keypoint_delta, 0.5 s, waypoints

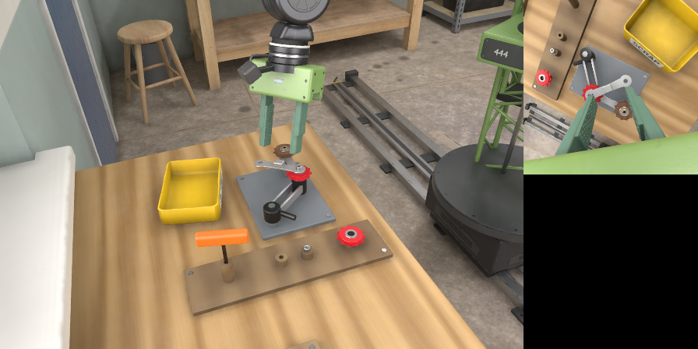R 2 426 633, -14 95 -29, -84 4 54, 48. Camera 517, -4 60 80, 100 7 0

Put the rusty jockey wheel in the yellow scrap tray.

R521510528466503501485497537
